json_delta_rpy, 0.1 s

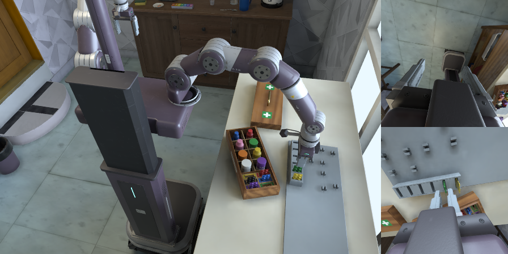R 5 -668 104, 0 1 -100, -100 -1 0, 18. L 492 244 338, 0 0 -100, 0 -100 0, 94. Base. Camera -760 -489 1045, 66 23 -72, 26 -96 -7

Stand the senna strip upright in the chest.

{"right": {"position": {"x": 0.1, "y": 0.0, "z": -7.3}}}
